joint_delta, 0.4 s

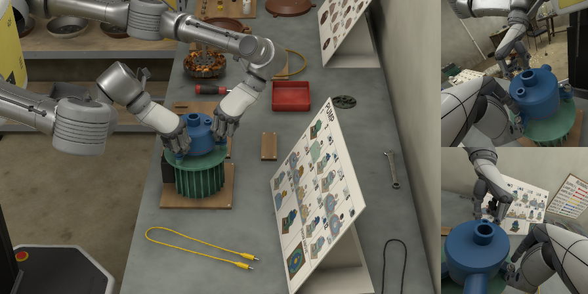R joints 84 52 -99 138 38 -91 144, 556 -112 170, 13 16 -98, 87 -49 3, 10, tips 16 32 134, 16 69 136, 7 46 78, -11 43 70. L joints 86 6 -55 28 110 -101 -81, 668 -50 170, -20 10 -98, 58 81 -4, 10, tips 16 -33 134, 19 -70 136, 7 -48 73, -11 -45 64. Torso joints 723. Base. Camera 798 -1569 1246, -7 80 -59, 100 6 -4

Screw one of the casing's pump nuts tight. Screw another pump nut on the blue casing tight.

R491544483507432596402499t500500500i500499500m500500502r500500501 L499501500502501500499499t500500500i500501500m500500500r500500500 B500500500
